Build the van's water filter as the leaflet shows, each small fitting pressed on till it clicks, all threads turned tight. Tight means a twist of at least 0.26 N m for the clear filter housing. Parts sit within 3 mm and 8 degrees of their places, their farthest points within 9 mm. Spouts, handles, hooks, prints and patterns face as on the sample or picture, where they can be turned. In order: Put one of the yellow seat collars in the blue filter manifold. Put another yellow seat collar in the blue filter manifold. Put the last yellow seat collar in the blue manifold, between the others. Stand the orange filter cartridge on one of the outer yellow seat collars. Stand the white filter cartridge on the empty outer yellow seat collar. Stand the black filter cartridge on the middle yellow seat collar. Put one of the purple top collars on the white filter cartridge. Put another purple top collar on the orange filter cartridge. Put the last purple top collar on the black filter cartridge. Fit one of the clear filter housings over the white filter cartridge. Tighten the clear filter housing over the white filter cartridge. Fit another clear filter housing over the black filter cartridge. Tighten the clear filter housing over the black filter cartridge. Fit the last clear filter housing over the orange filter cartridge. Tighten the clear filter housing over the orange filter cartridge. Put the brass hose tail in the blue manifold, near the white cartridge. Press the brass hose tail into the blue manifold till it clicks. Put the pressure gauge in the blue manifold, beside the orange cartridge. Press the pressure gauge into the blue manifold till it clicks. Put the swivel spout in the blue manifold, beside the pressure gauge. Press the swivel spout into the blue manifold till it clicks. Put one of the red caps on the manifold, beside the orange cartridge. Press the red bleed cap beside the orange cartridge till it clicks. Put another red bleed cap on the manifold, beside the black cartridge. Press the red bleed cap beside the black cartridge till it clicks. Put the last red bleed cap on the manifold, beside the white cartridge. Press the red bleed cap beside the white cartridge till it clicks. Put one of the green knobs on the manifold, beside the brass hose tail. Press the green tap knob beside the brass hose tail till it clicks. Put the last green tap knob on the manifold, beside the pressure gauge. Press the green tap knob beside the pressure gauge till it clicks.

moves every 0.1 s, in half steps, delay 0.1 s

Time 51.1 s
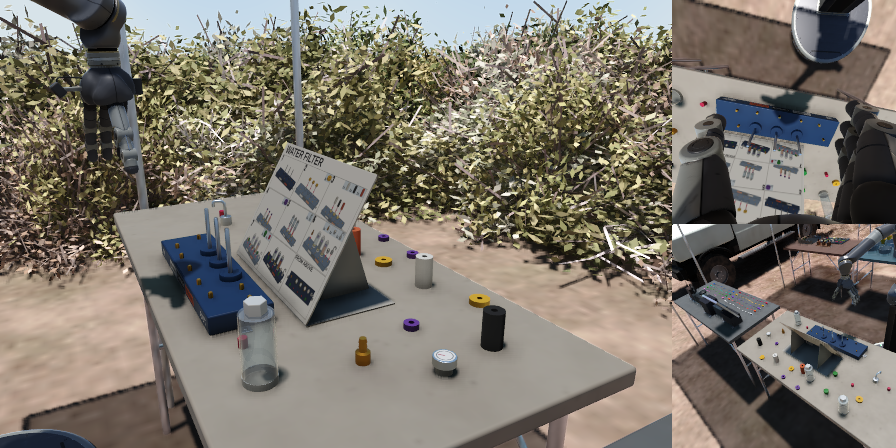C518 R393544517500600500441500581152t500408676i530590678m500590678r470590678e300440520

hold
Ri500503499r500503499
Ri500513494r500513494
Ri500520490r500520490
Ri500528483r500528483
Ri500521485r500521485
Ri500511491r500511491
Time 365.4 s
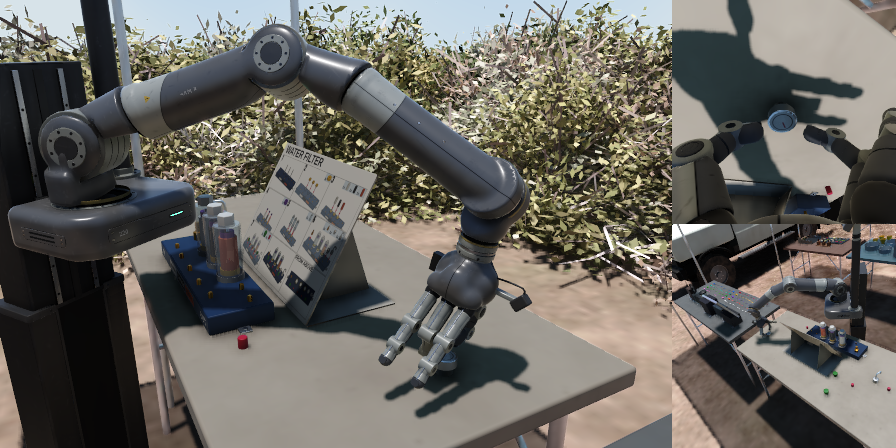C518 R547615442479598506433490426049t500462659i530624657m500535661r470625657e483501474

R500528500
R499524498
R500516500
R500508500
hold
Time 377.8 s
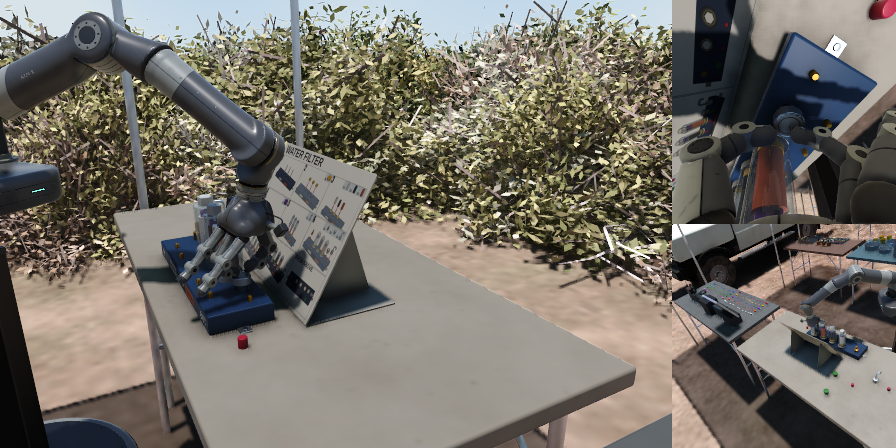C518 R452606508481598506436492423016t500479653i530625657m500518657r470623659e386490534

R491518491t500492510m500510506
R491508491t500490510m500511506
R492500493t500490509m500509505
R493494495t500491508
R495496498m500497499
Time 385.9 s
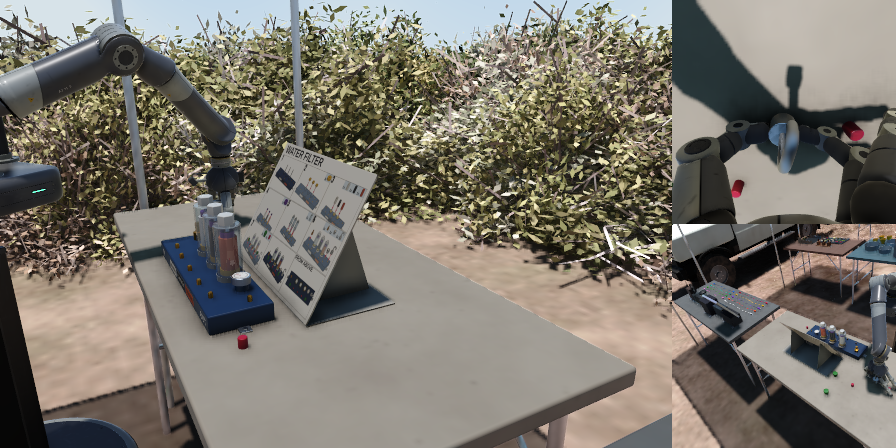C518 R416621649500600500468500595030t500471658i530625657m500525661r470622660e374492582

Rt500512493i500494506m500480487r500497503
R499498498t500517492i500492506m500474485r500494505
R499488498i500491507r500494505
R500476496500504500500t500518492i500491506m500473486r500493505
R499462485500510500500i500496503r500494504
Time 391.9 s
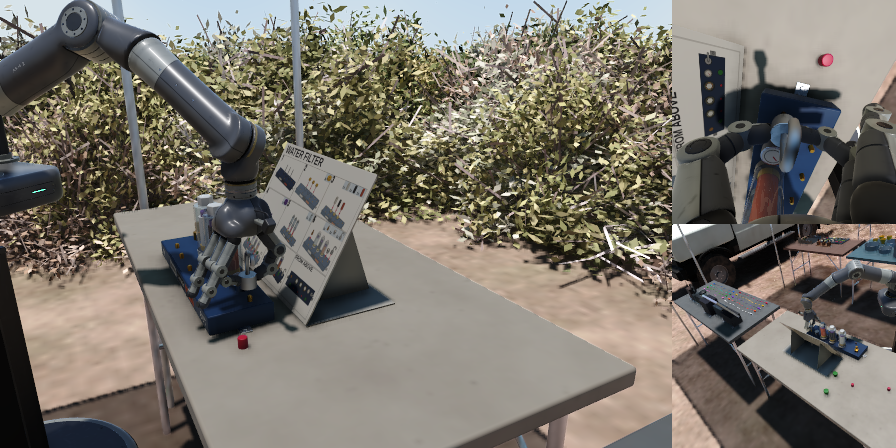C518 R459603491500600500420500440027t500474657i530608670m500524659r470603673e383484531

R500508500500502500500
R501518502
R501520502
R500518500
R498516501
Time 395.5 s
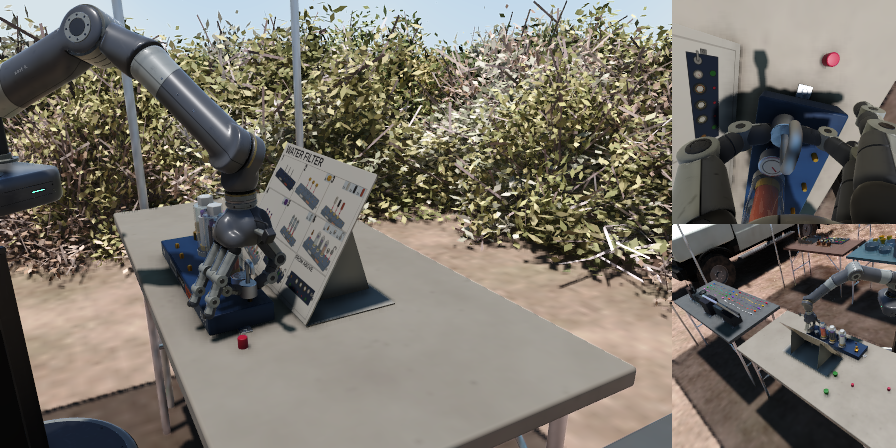C518 R459608491501600500420500440027t500474657i530599675m500525659r470603673e384487531

R498476501
R500472500
R500478500
R500488500
hold
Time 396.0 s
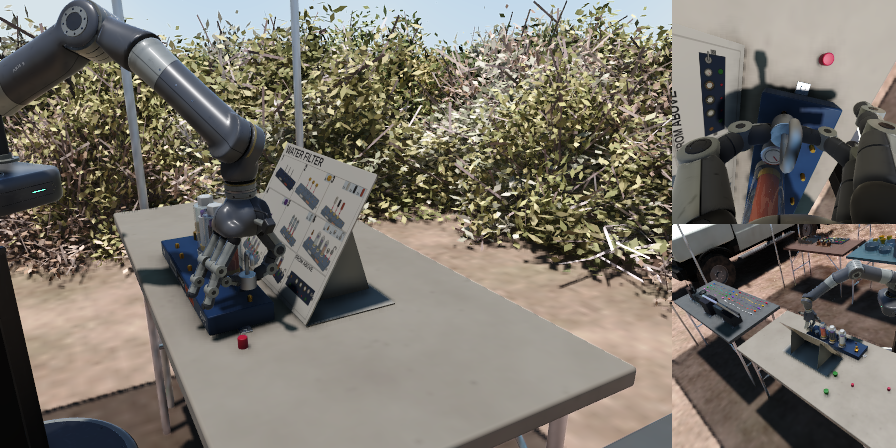C518 R459603491500600500420500440027t500474657i530599675m500525659r470603673e383484531

hold
hold
R499510498
R499518498
R502522499
R502520499
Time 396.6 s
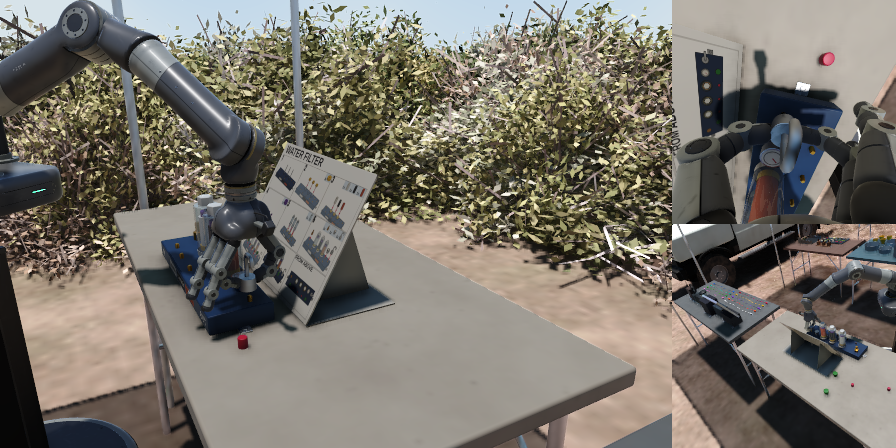C518 R459606491500600500420500440027t500474657i530599675m500525659r470603673e384486531

R498518501
R498514501
R499514503
R499516503
R496510502
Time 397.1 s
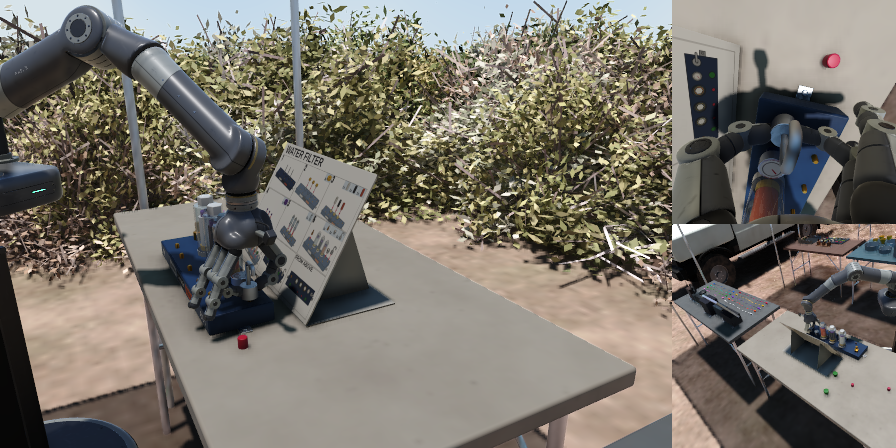C518 R459610491500600500420500440027t500474657i530599675m500525659r470603673e385488530

R496502502
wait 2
R496502502t500513494i500499500m500478489
Rt500505498m500492497
Rt500499500i500501500m500500501
Rt500498500i500501500m500502500
Rt500497500m500503500
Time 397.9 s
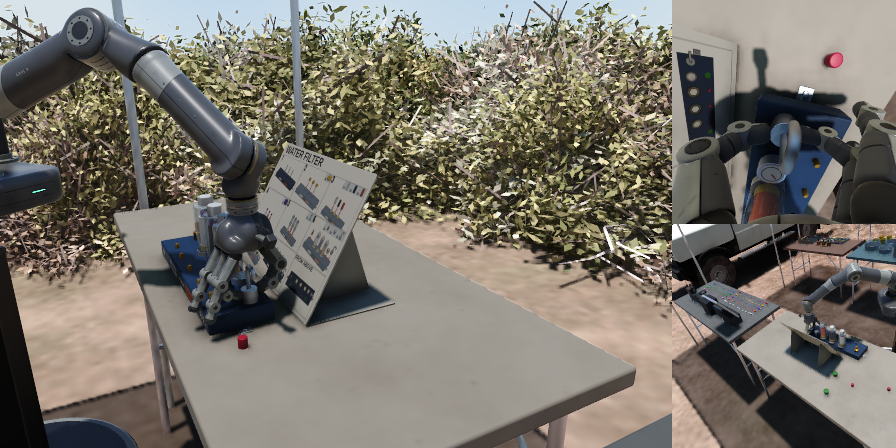C518 R459611491500600500420500440030t500472657i530599675m500526660r470603673e385488530

Rt500497500m500503500
R500494500t500497500m500503500
R500484500m500501500
R501472497500498500500i500508495m500501500r500507495
R499468498i500514491r500511492
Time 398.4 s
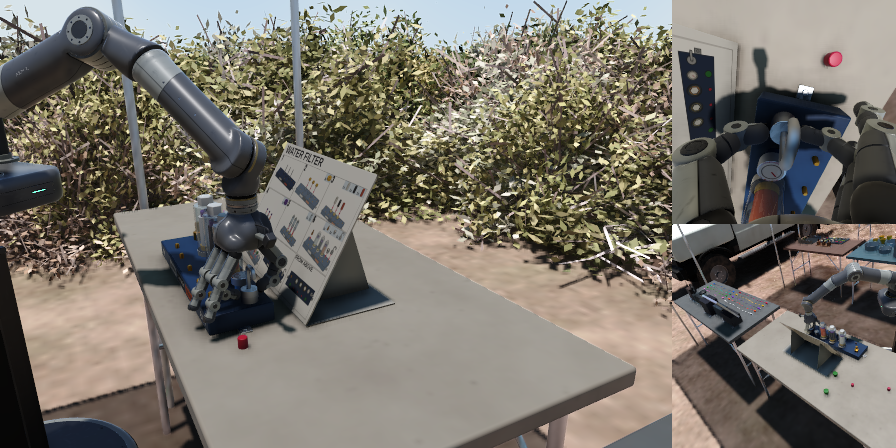C518 R459609491500600500420500440037t500469657i530599675m500529660r470603673e384487530

R499478498t500499501i500519487r500516488
Ri500516489r500514489
Ri500512491r500510492
Rr500506495
R500500500t500505500i500503497m500496500r500504497
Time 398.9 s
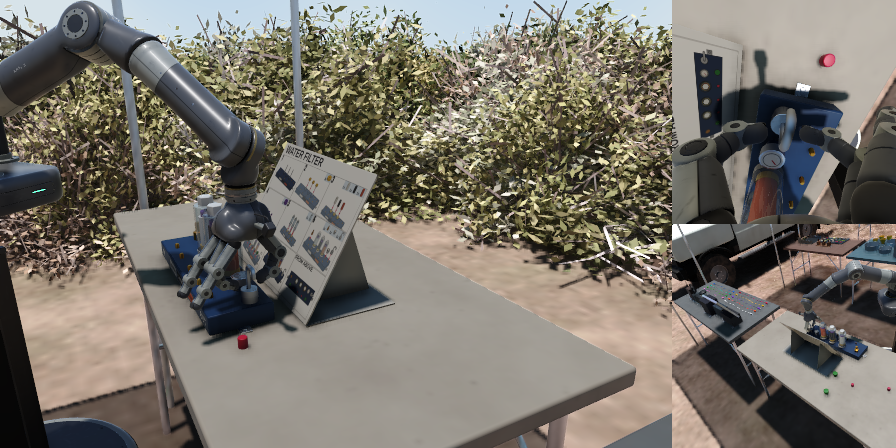C518 R459605491500600500421500439038t500468658i530622659m500529660r470622659e383485531

R500502500t500506500i500502498m500490500
Rm500496500
R500502500t500503500m500495500
Rt500502500m500497500
R500502500t500503500
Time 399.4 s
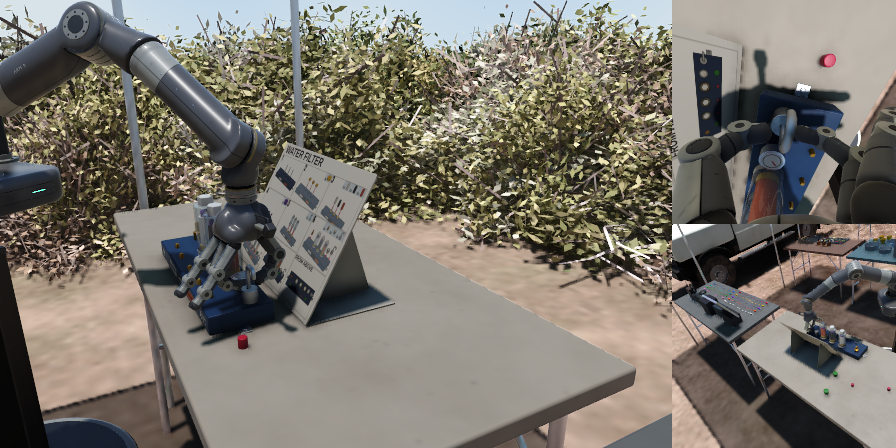C518 R459606491500600500421500439026t500473658i530622659m500522660r470625657e384486530

R500504500t500504500
R500508500t500500499
R500510500t500502498i500501499m500495498r500498502
R500516500t500506497i500498502m500488495r500495505
R500522500t500509496i500494505m500484492r500491508
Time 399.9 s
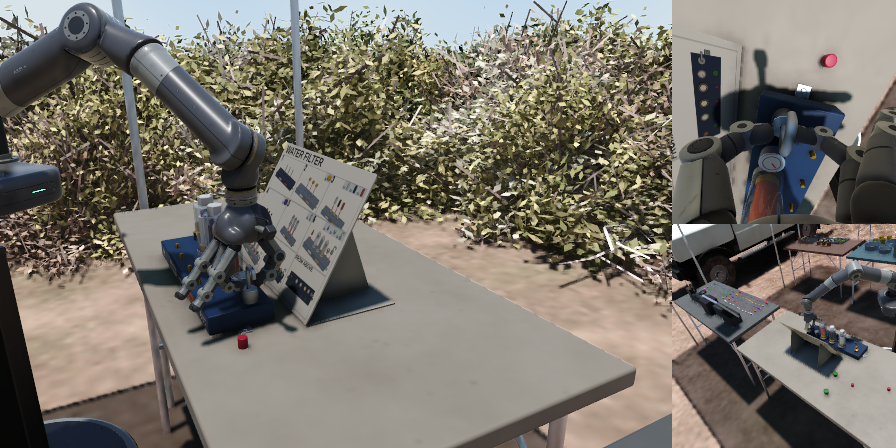C518 R459607491500600500421500439018t500476656i530622660m500518658r470624658e384486530

R498524501i500492506m500487495r500491507
R498526501t500505500i500492506m500493499r500492506
R498528501t500503501i500494504m500495500r500492506
R498530501t500501502i500498501m500497502r500492505
Rt500500503m500499503r500492505
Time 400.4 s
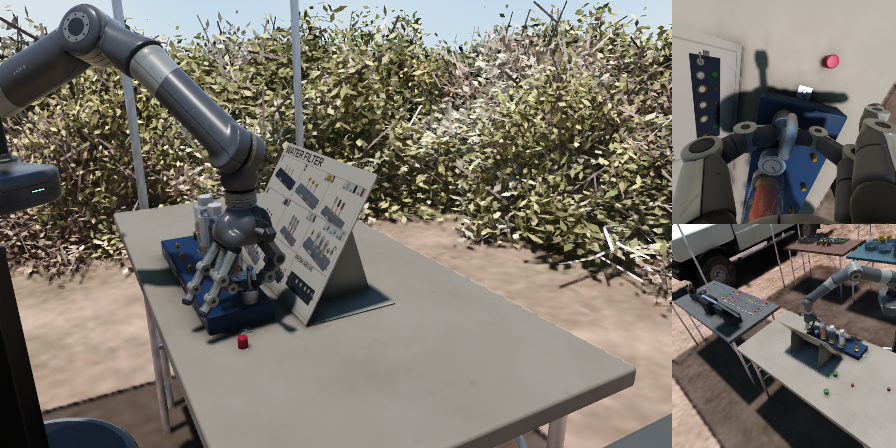C518 R459608491501600500421501439009t500480654i530607671m500513655r470612668e384487530

Rt500499503m500501503
R498518501t500498504i500506496m500502504r500496502
R497506499i500509494m500503504r500499500
R497496499t500497503i500511492r500503498
R498488501t500497503i500511492m500503503r500507496
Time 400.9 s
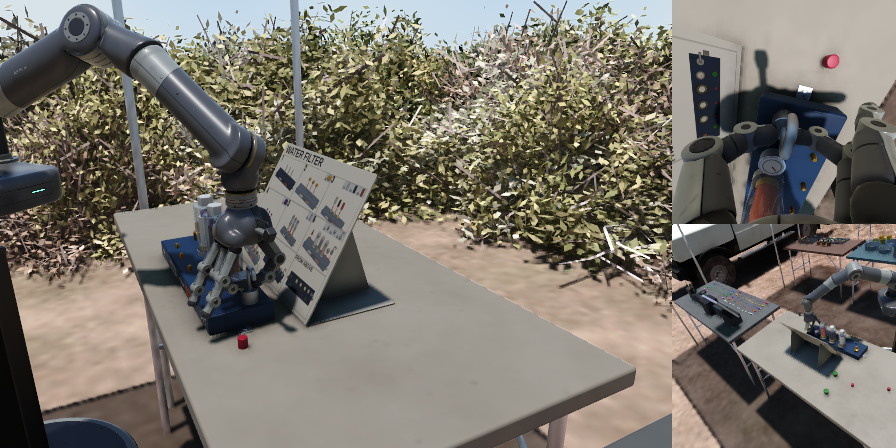C518 R459607491501600500421501439010t500480655i530607671m500514657r470604672e384486530

R498488501t500499502i500510493m500504502r500509494
Ri500513489m500504501r500516489
Ri500510492r500514489
Ri500508493m500502501r500511492
hold
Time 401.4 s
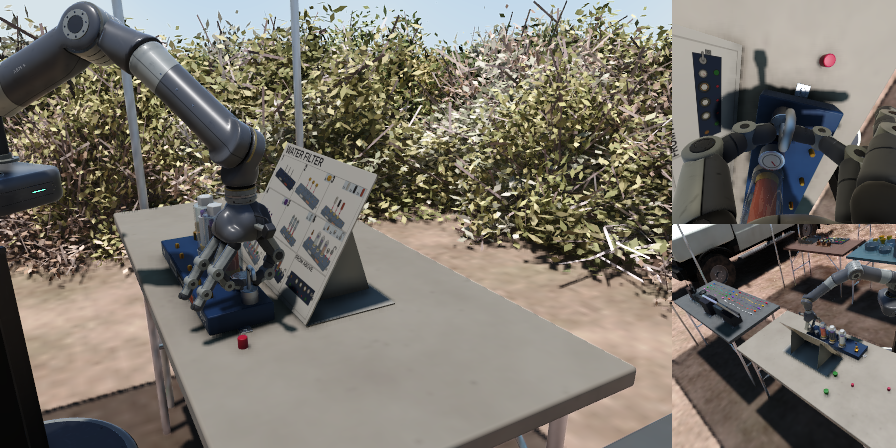C518 R459606491500600500421500439017t500478658i530622659m500519660r470622660e384486530

Rt500499500m500502500
R500492500t500495500i500502498m500505500
R500480500i500503497m500505500
R499460498
R498442496500502500500
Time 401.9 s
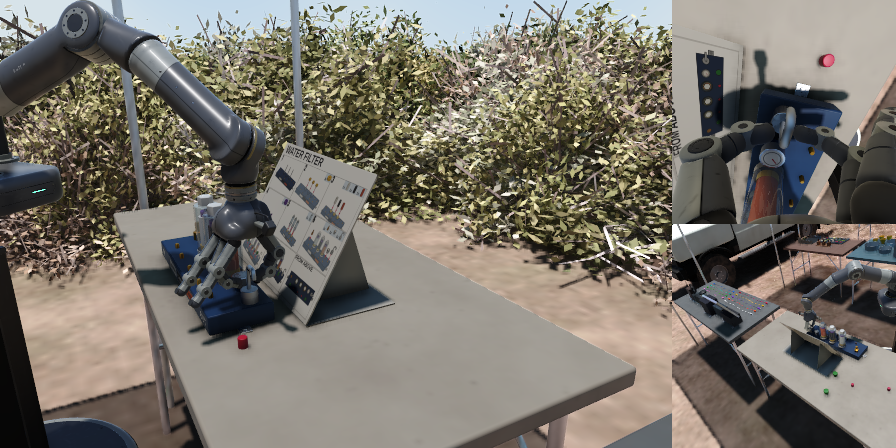C518 R459602491500600500421500439025t500475658i530622659m500524660r470624658e382483531

R500432491504506503500
R500432482505512506500i500504496
R502450468509522509500
R503472456512530510500
R501500448514534511500
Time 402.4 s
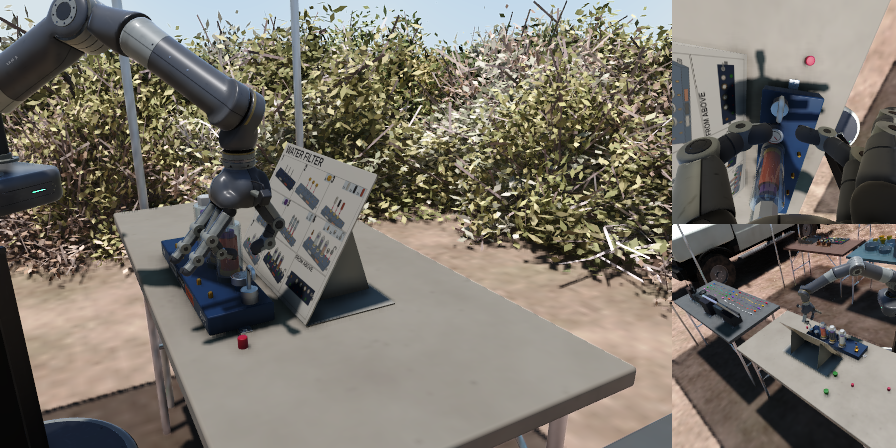C518 R459586486496600505413499450028t500473658i530622659m500524660r470624658e381483526

R501526448517534512500
R501548451516532510500
R501562455514530506500
R501572462515526504500
R500576462512524503500
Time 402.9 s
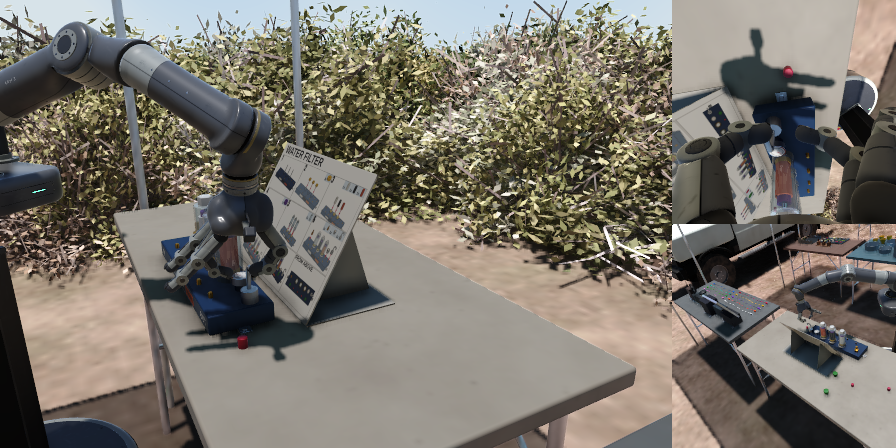C518 R459597473491597521402495479028t500473658i530622659m500524660r470624658e387502509

R499574467511522504500
R499564471510518502500
R501548479508514498500
R500532487504510500500
R499516494502506499500
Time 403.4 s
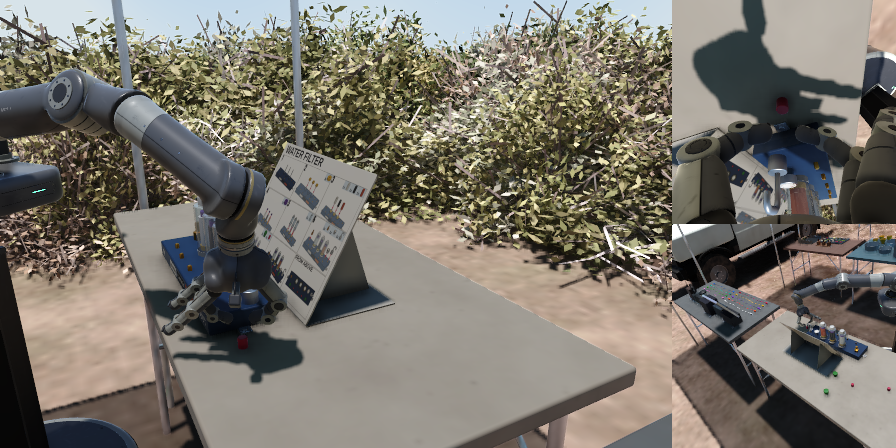C518 R459614466493595532400494495028t500473658i530622659m500524660r470624658e387519498

hold
hold
hold
R502510499
R502522499
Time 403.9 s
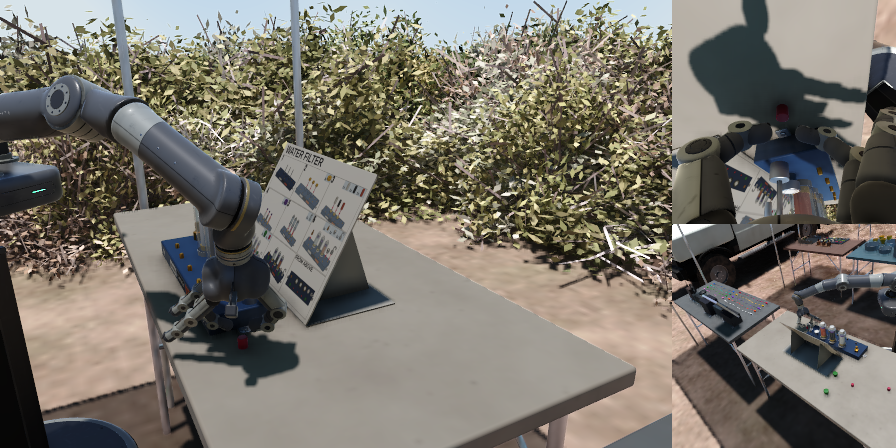C518 R459615465494594532400495497028t500473658i530622659m500524660r470624658e387520497

R499526498
R500524500
R500522500
R500516500
R500508500
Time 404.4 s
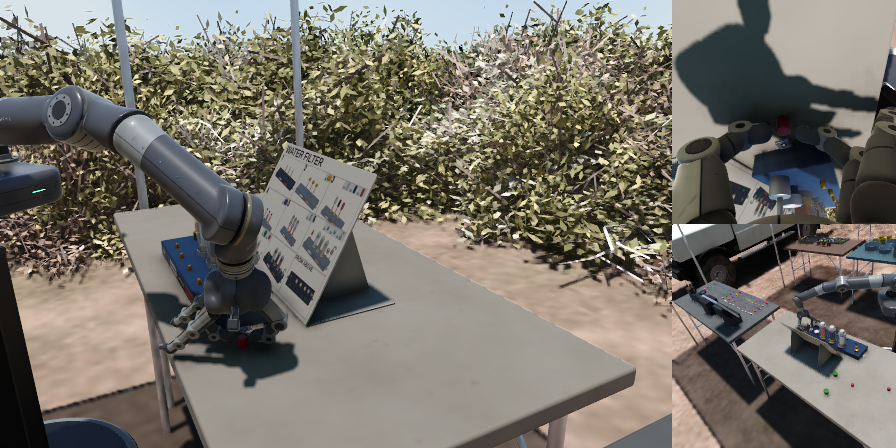C518 R459622465494594532400494497028t500473658i530622659m500524660r470624658e387524496

hold
hold
Rt500504500i500503498m500496500
Rt500505500m500495500
Rt500505500m500495500
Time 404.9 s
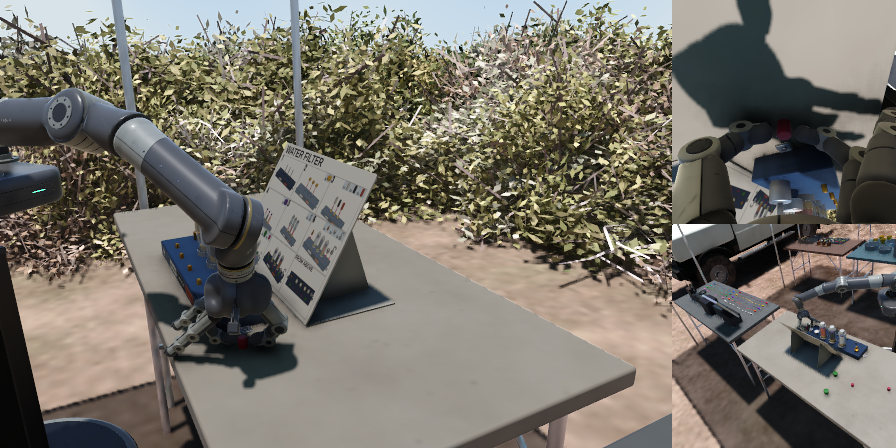C518 R459622465494594532400495497022t500476658i530624658m500522660r470624658e387524497

Rm500495500
Rt500503500m500495500
Rt500503500m500495500
Rt500501498i500499501m500495497
Rt500508495i500494505m500485491r500497502
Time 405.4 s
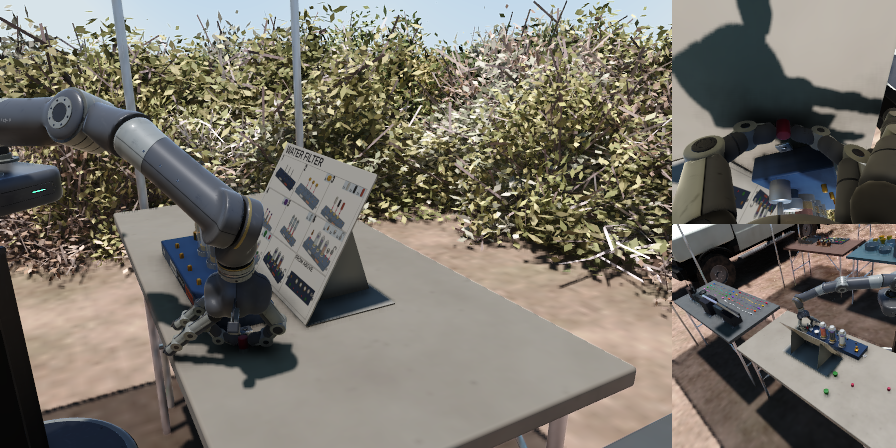C518 R459622465494595532400495497015t500479658i530624657m500517661r470624658e387524497

Rt500514491i500493506m500476484r500494505
Rt500516490i500492506m500475483r500491507
R500498500t500518491i500492506m500474484r500493505
R500488500i500492506r500495503
R498476501t500517491i500492505r500499501
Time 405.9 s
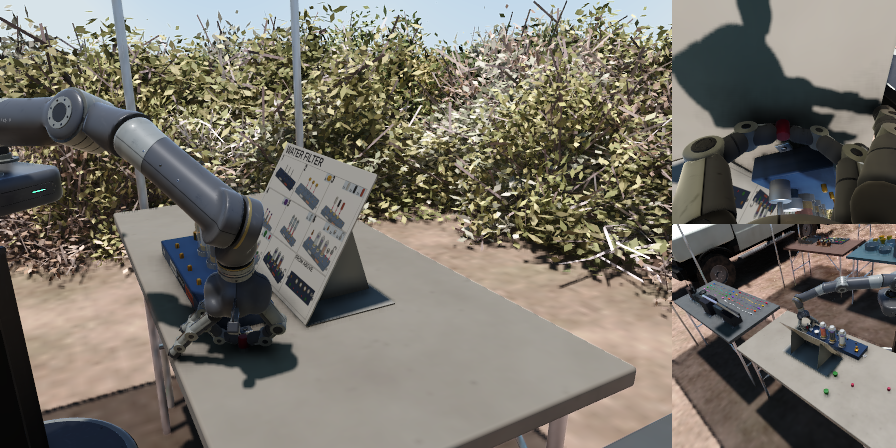C518 R459621465494594532400494497011t500481657i530614665m500515659r470607671e387524497

R496456506i500492505m500473483r500501499
R493438512500502500500i500492505
R486424522500506500500i500492505
R479420530501508502500i500492505
R473420540501510502500i500492504
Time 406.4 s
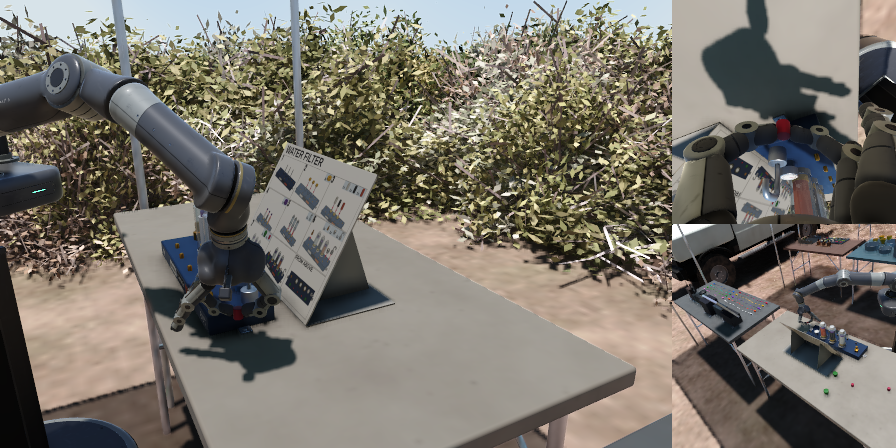C518 R456604470495594532400495501011t500481657i530602673m500515659r470603674e386504503

R469428546501510502500
R466438554501512502500
R464448558499514503500i500497501
R459462562499514503500
R457474567501516502500
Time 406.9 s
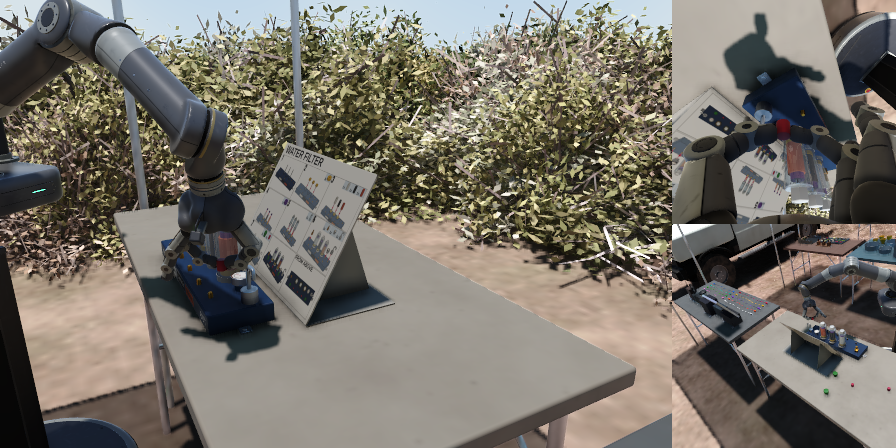C518 R446589485499595533401495514011t500481657i530595676m500515659r470603674e378480518

R455482568501516502500
R454486571501516502500
R453490572500516500500
R454492569500516500500
R459500562501514502500
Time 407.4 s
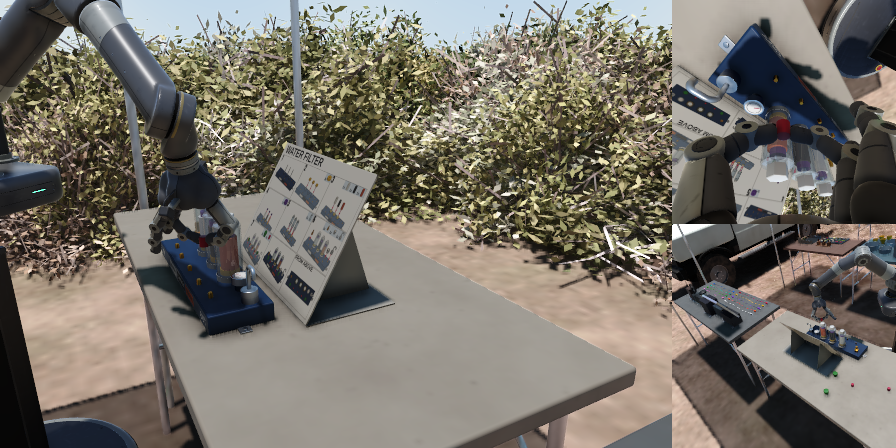C518 R434585504506594532405495530011t500481657i530594676m500515659r470603674e367463533

R467516552501512502500
R477542536501510502500
R485562523
R494570510
R498568501
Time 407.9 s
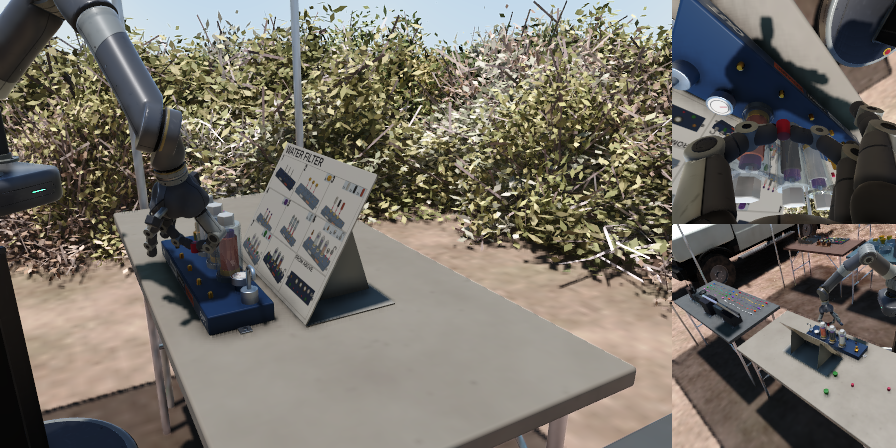C518 R428597513507594532407494537011t500481657i530594676m500515659r470603674e368464537

R499552498
R499532498
R498514501
R499504503500502500500
R500500500
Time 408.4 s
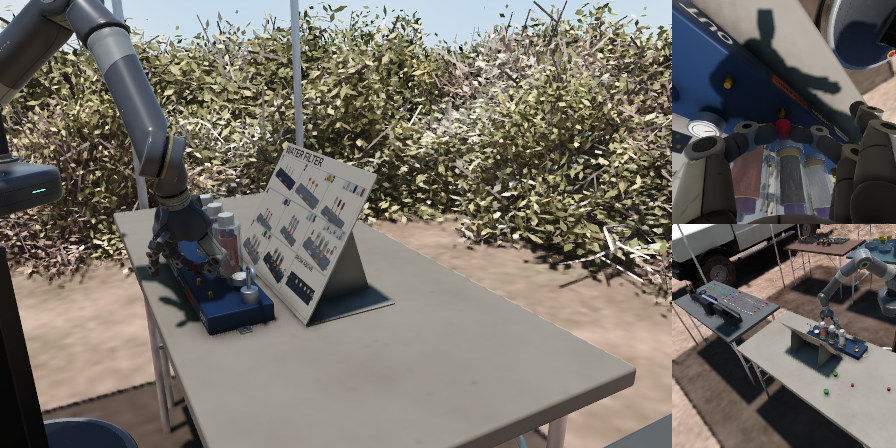C518 R428606513507594533407494537011t500481657i530594676m500515659r470603674e372469536

hold
hold
hold
R500508500504500498500
R503518501507500497500
R502520499505500497500
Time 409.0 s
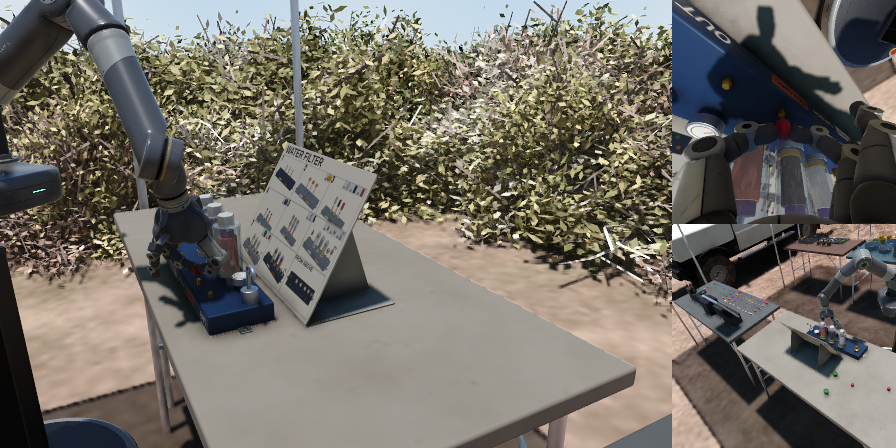C518 R428608513508593535407494537011t500481657i530594676m500515659r470603674e373470534

R500516500
R498516501
R498516501
hold
hold
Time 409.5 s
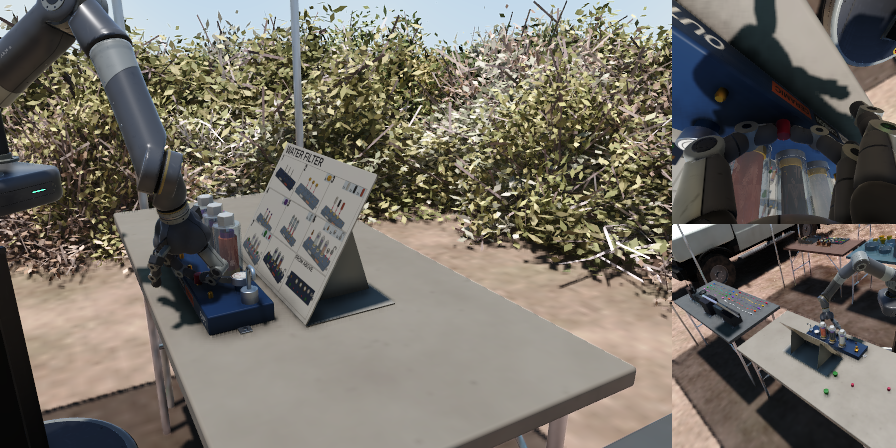C518 R428612513508593536407494537011t500481657i530594676m500515659r470602674e375472532

hold
R500500500t500509495m500485492r500503498
R500502500t500500499m500499500r500501500
Rt500498500m500501500
Rt500497500m500502500
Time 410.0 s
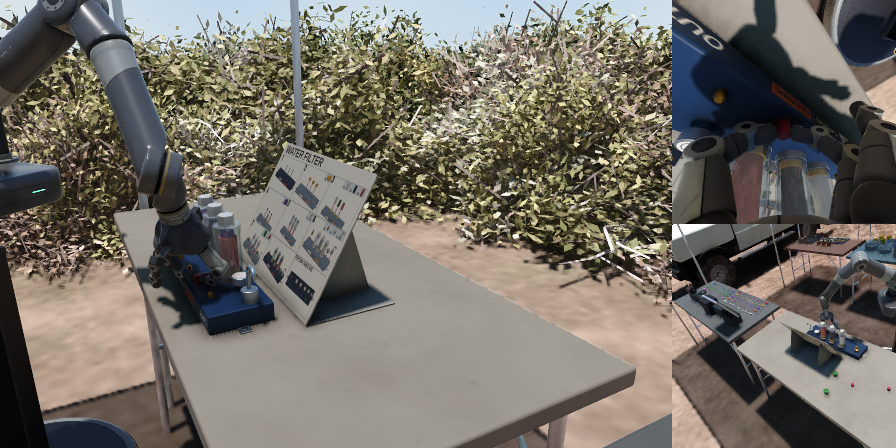C518 R428612513509593536407494537014t500479657i530594676m500517660r470602674e375473532

R501494502t500497500m500503499
R501486502t500497500i500502499m500503500
R501474502i500506497m500503500r500503498
R503470501t500499500i500515492r500512492
R502480499t500500501i500517491r500513491
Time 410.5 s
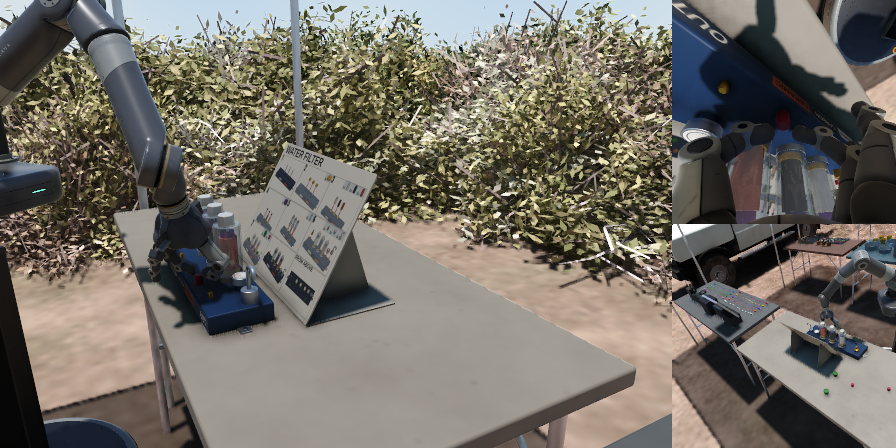C518 R429607514509593536407495537021t500476657i530601673m500521660r470607671e373470533

R500494500i500516490r500511492
Ri500514490r500506495
Ri500511491m500501500r500505496
Rt500505500i500509493m500496500r500510491
hold
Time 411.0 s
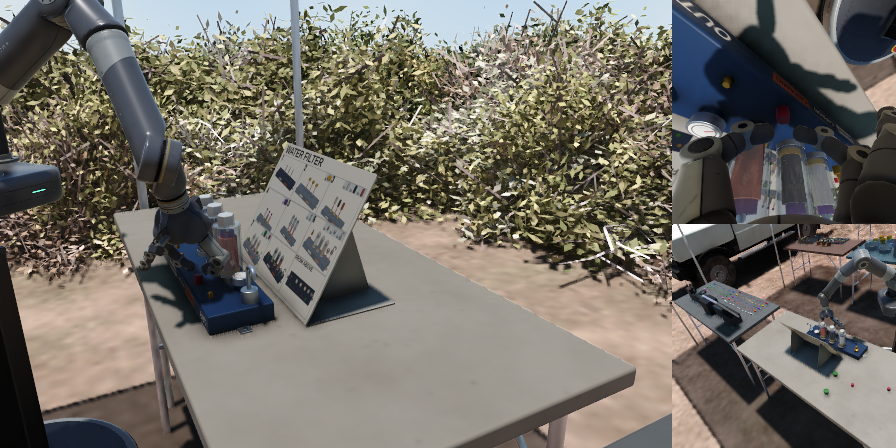C518 R429606514509593536407494537020t500477658i530623659m500521660r470617664e373469534

R500502500t500505500m500495500
Rt500504500m500495500r500506495
R500502500t500503500m500495500
R500502500t500503500m500495500
R500504500t500504500m500495500
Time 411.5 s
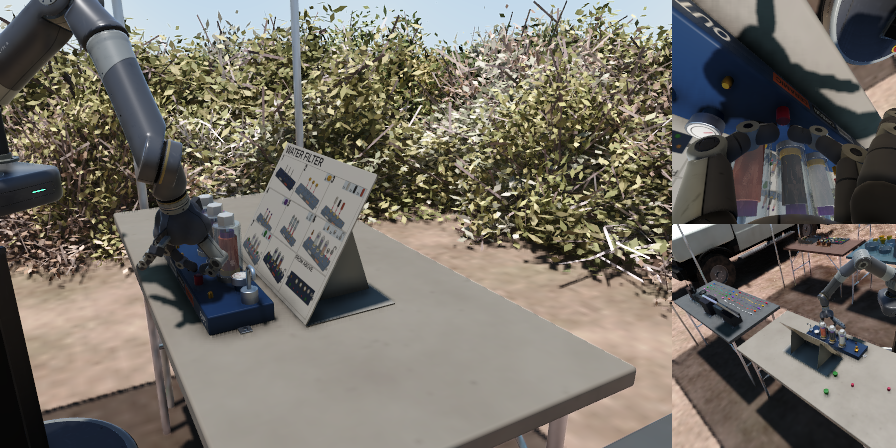C518 R429607514509593536407494537007t500483658i530625657m500513660r470624658e373470533

R500508500t500504500m500495500
R500510500t500504500m500495500
R498518501t500503500
R498524501t500502501
R497530499
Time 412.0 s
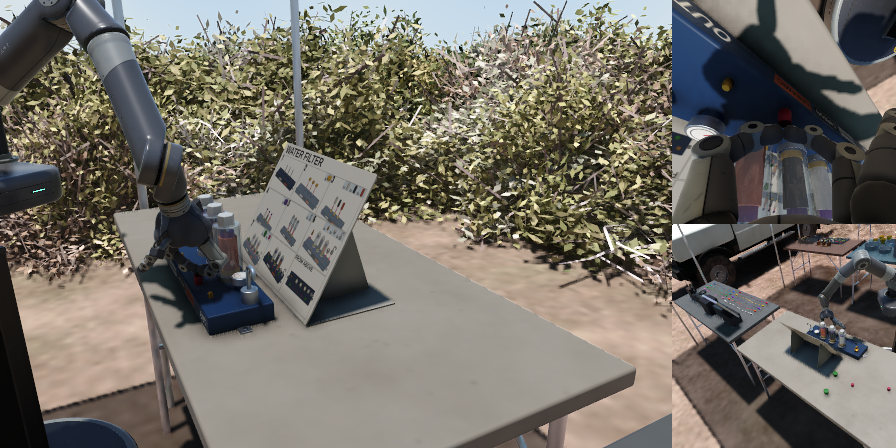C518 R429608513509593535407495537000t500489655i530625657m500507658r470624657e374471533

R498534501t500501503
R497534504
R497536504
hold
R495534503t500498502i500499501m500498500
R495522503t500504499i500496503m500487495r500497503
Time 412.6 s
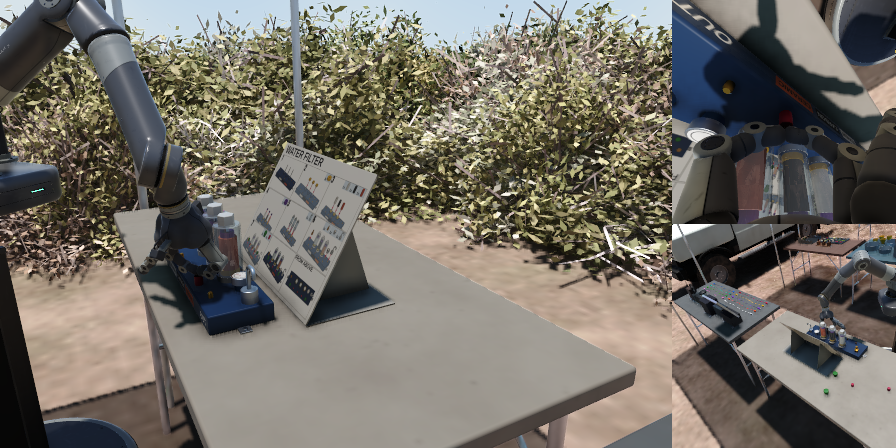C518 R429609513509593535407495537000t500490654i530625657m500509657r470624657e374471533

R495510503t500510495i500492506m500479488r500493506
R496502502t500512494i500493506m500477486r500491508
R496496502t500513494i500492506m500478486r500492506
R496494502i500492506m500478485r500491506
Rt500514493i500492506m500477484r500494504
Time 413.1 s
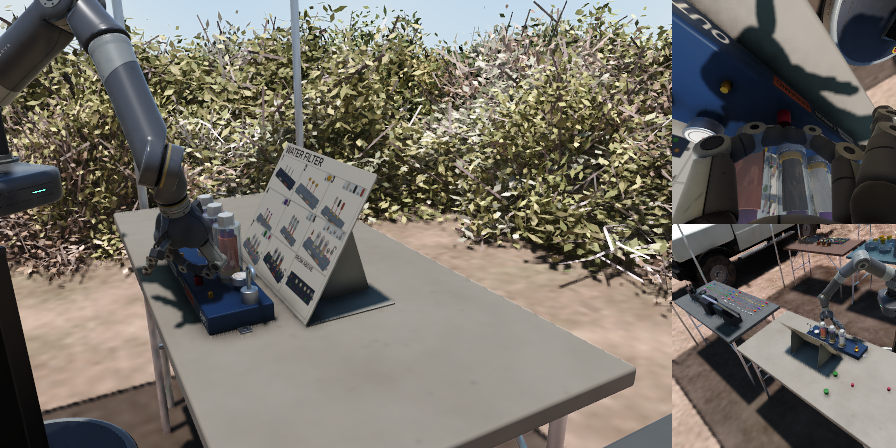C518 R429608514509593535407494537000t500490654i530613666m500507657r470610669e373470533

R500500500i500492505m500476484r500498501
Ri500492505
Rt500514492
Ri500494503m500475483r500505497
R500496500t500513492i500496502m500476483
